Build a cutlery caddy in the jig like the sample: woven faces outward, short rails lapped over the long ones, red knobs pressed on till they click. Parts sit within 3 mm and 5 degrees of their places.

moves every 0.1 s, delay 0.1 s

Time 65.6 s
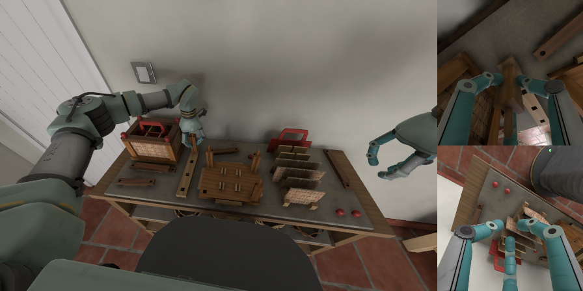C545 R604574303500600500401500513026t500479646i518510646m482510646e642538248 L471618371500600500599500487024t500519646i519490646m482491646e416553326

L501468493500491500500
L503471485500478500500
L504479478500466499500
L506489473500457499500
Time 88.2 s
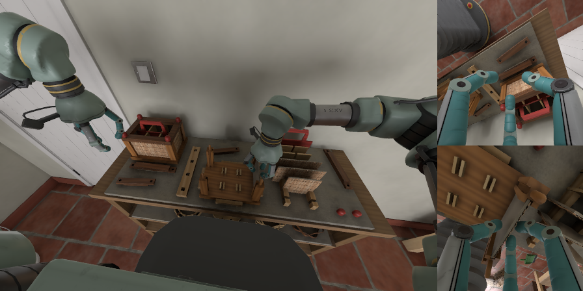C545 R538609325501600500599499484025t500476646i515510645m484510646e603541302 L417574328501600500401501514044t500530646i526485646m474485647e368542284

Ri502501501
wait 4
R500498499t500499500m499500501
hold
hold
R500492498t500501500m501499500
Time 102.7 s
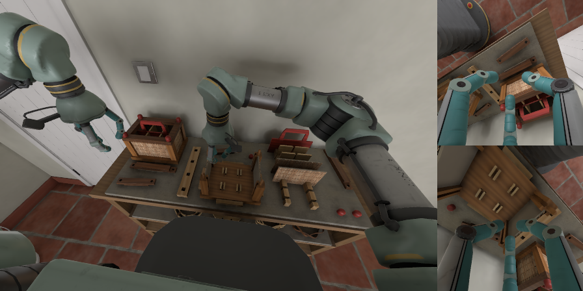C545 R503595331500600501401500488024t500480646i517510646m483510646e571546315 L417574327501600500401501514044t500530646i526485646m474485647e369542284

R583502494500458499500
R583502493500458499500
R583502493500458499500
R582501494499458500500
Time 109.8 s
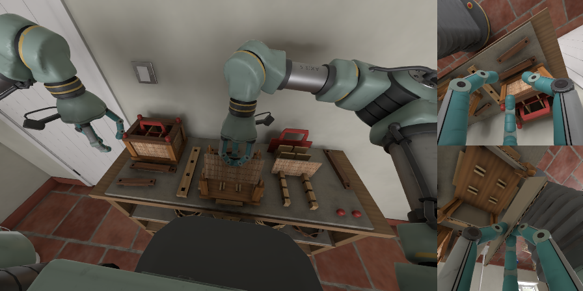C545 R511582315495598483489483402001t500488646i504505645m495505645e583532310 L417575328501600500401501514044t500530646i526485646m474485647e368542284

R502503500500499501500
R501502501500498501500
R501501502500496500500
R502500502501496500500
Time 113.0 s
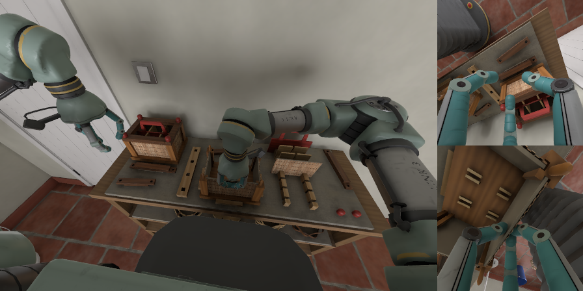C545 R511609312500600500488500401001t500488646i504505645m495505645e581546313 L417575328501600500401501514044t500530646i526485646m474485647e368542284

hold
R501499499
hold
Rt500523486i474483477m525484478
Rt500508496i490494494m510494494
Rt500499500i501500500m499500500
Rt500498500i502501500m498501500
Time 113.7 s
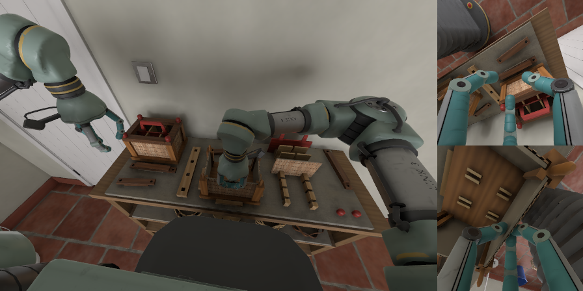C545 R511609312500600500488500401002t500487646i505505645m494505645e581547313 L417575328501600500401501514044t500530646i526485646m474485647e368542284

Rt500497500i502501500m498501500
Rt500497499i503502499m497502499
Rt500491500i511505500m491504501
Ri512505500m490504501
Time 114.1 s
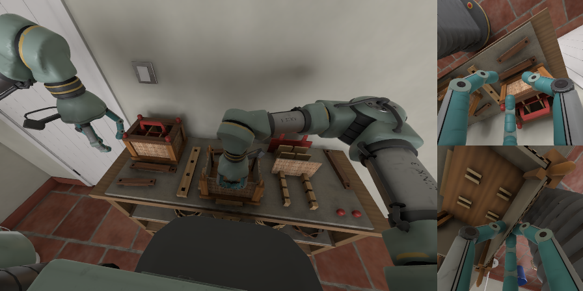C545 R511609312500600500488500401009t500483646i507506646m492506645e581547313 L417575328501600500401501514044t500530646i526485646m474485647e368542284

Rt500497500i510504501
Rt500501500m495502501
hold
hold
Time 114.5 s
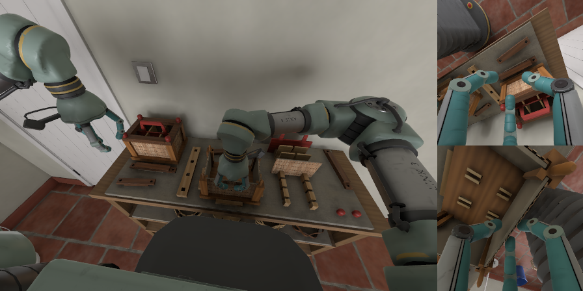C545 R511609312500600500488500401027t500477646i518511646m482510646e581547313 L417575328501600500401501514044t500530646i526485646m474485647e368542284

R501491498t500501500i498499500m502499500
R502482499t500505498i494496497m507496497
R507470501t500501499i499499499m502499499
R516463504t500499501i501500501m498501501
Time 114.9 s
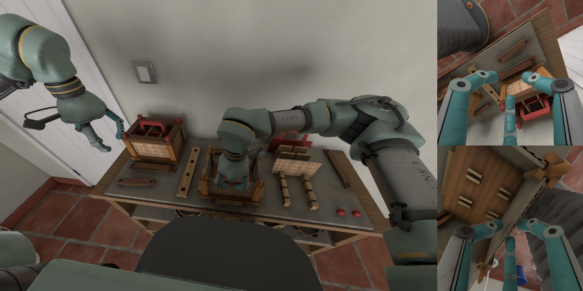C545 R511607312500600500488500401024t500480646i517510646m483510646e581545313 L417575328501600500401501514044t500530646i526485646m474485647e368542284

R533465511m496502502
R549474516
R562487521
R567495523
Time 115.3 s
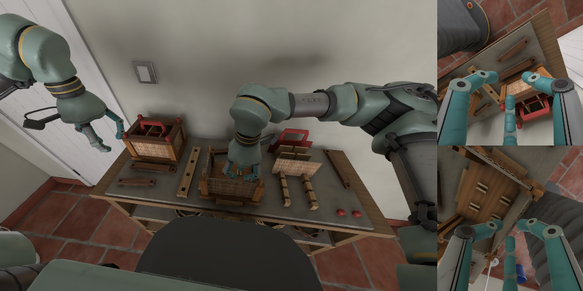C545 R520596315500600500488500401026t500479647i518511647m482510647e590537309 L417575328501600500401501514044t500530646i526485646m474485647e368542284

R568500524
R568502524
R567503524500500500500
R568503523
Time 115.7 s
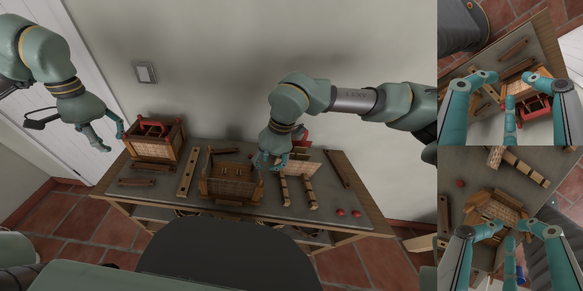C545 R542596324500600500488500401026t500479647i518511647m482510647e608536298 L417575328501600500401501514044t500530646i526485646m474485647e368542284

R568503523
R567505523
R561513521
R552523518
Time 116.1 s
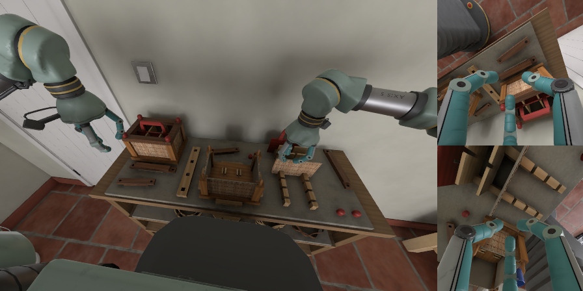C545 R565597332499600499488499401026t500479647i518511647m482510647e620537288 L417575328501600500401501514044t500530646i526485646m474485647e368542284

R535533511
R519538506
R507534501
R502525500
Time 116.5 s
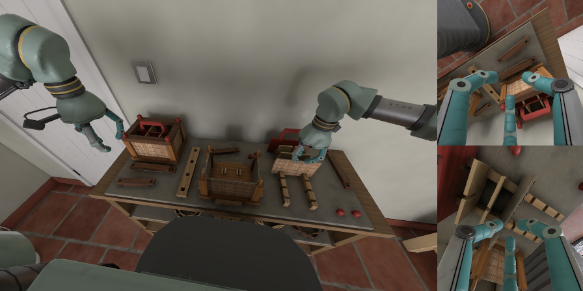C545 R579607337499600499488499401026t500479647i518511647m482510647e624542284 L417575328501600500401501514044t500530646i526485646m474485647e367542284

R500513499
R500505498
hold
hold
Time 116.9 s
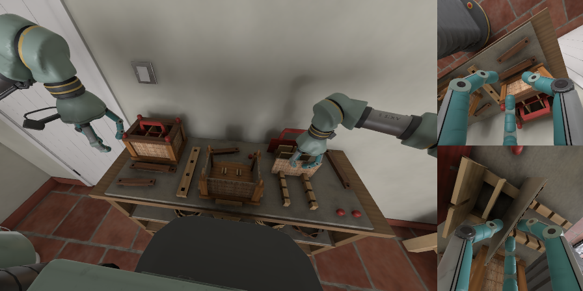C545 R579614337500600500488500401026t500479647i518511647m482510647e625546284 L417575328501600500401501514044t500530646i526485646m474485647e368542284

hold
Rt500506500i495497500m505497500
hold
Rt500506500
Rt500506500i495497500m505497500
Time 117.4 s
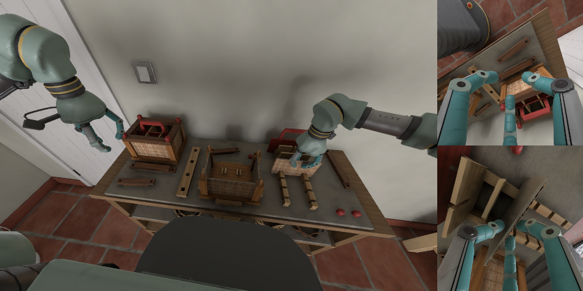C545 R579614337500600500488500401019t500483647i515509647m485509647e625546284 L417575328501600500401501514044t500530646i526485646m474485647e368542284

Rt500506500i495497500m505497500
Rt500504500i495497500m505497500
Rt500500499i494496499m500499499
Ri494496499
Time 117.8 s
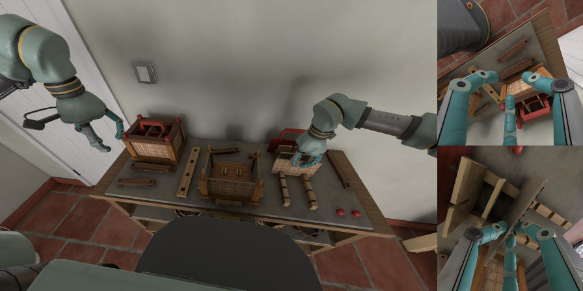C545 R579614337500600500488500401011t500487648i511507648m489507648e625546284 L417575328501600500401501514044t500530646i526485646m474485647e368542284

Ri494495499m499500499
Rt500508496i492495495m508495496
Rt500521489i479487483m523487485
Rt500531480i469480468m533481471
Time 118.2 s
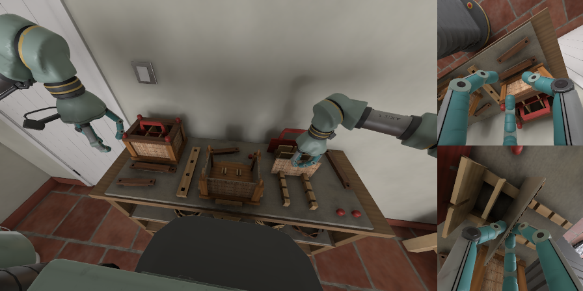C545 R579614337500600500488500401008t500485647i506505648m489506646e625546284 L417575328501600500401501514044t500530646i526485646m474485647e368542284

Rt500533477i468478465m533480468
Rt500532478i469479467
Rt500531478i468479466
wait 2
R500491499
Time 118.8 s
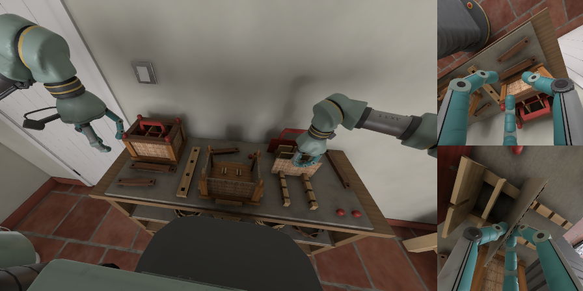C545 R579614337500600500488500401002t500488646i504505645m494505644e625546284 L417575328501600500401501514044t500530646i526485646m474485647e368542284

R500482499
R500465499
R499451499500499500500
R495440499500494500500
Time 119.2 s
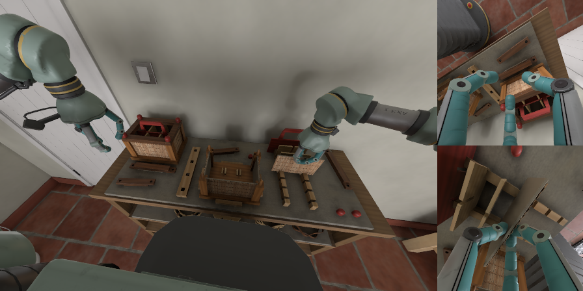C545 R579607337500600500488500401002t500488646i504505645m494505644e625543283 L417575328501600500401501514044t500530646i526485646m474485647e368542284

R490436500501486500500
R481440500501474500500
R474449501502463499500
R468462501502456499500
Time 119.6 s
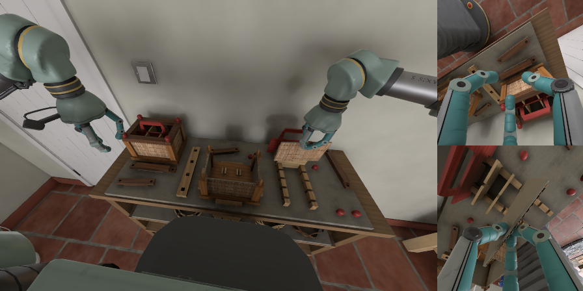C545 R575587338500600501507501400002t500488646i504505645m494505644e622532283 L417575328501600500401501514044t500530646i526485646m474485647e368542284

R466472502503453499500
R465481502502452498500
R465487502502451498500
R466491502502451497500
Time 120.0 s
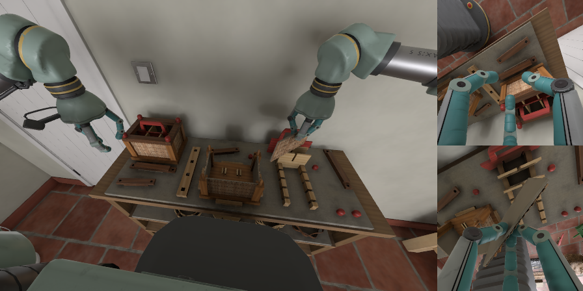C545 R564578339501600504558503419002t500488646i504505645m494505644e616523287 L417575328501600500401501514044t500530646i526485646m474485647e368542284

R466493501503451498500
R466492501503452497500
R466492501503452497500
R466492501502452496500
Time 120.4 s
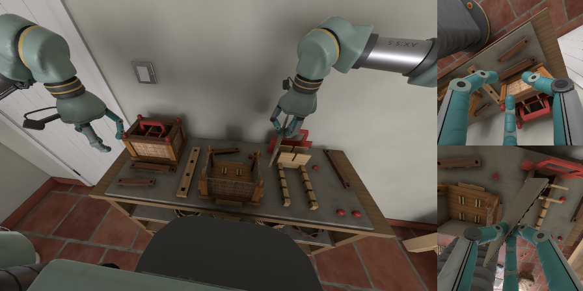C545 R552575340501600507593501463002t500488646i504505645m494505644e608519292 L417575328501600500401501514044t500530646i526485646m474485647e368542284

R466493502502452496500
R467493502502452496500
R467493502502452495500
R467492501502452495500
